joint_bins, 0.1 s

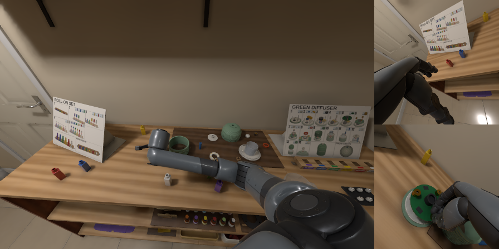R joints 34 31 -47 104 11 -88 72, 597 -102 68, 0 1 -100, 96 -29 0, 0, tips 14 42 121, 24 53 122, 6 61 125, -13 42 58. L joints -6 57 37 135 66 -99 20, 426 429 291, 0 1 -100, -100 0 0, 96, tips 17 13 122, 29 -106 123, 6 -107 125, -18 -107 121. Torso joints 705. Base. Head -25 38. Camera 127 -35 612, 71 -34 -62, -43 -90 0

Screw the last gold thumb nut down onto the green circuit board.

135 115 128 113 123 106 157 0 128 128 128 128 129 128 128 128 128 128 128 130 128 128 128 128 128 128 128 255 128 128 128 128 128 128 128 128 128 128 128 128 128 128 128 128 128 128
